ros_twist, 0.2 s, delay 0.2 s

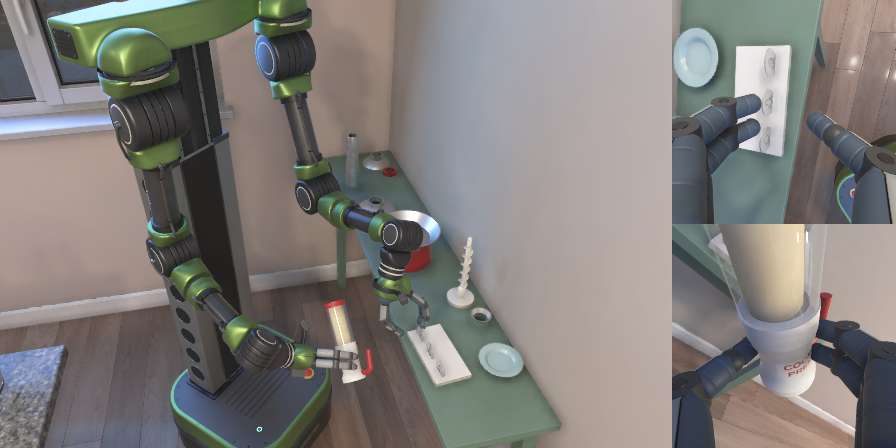R 492 -132 810, 75 60 -27, 55 -36 75, 39, tips 0 -28 145, 12 28 146, -12 28 146. L 579 15 850, 47 2 -88, -61 -72 -34, 38, tips 0 28 146, 12 -27 146, -12 -27 147. Base. Camera 936 -833 1806, -45 67 -58, 84 55 -1

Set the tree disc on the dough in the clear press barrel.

right_twist: {linear: {x: 0.000, y: 0.000, z: 0.000}, angular: {x: 0.00, y: 0.00, z: 0.00}}
right_gripper: {position: 0.024}
right_thumb: {thumb_x: 0.000, thumb_y: 0.000, thumb_z: 0.000}
right_index: {index_x: 0.000, index_y: 0.000, index_z: 0.000}
right_middle: {middle_x: 0.000, middle_y: 0.000, middle_z: 0.000}
left_twist: {linear: {x: 0.064, y: 0.072, z: -0.074}, angular: {x: -0.42, y: 0.36, z: 0.04}}
left_gripper: {position: 0.020}
left_thumb: {thumb_x: 0.000, thumb_y: 0.001, thumb_z: 0.000}
left_index: {index_x: 0.000, index_y: -0.010, index_z: 0.000}
left_middle: {middle_x: 0.000, middle_y: -0.008, middle_z: 0.000}
cmd_vel: {linear: {x: 0.000, y: 0.000}, angular: {z: 0.00}}
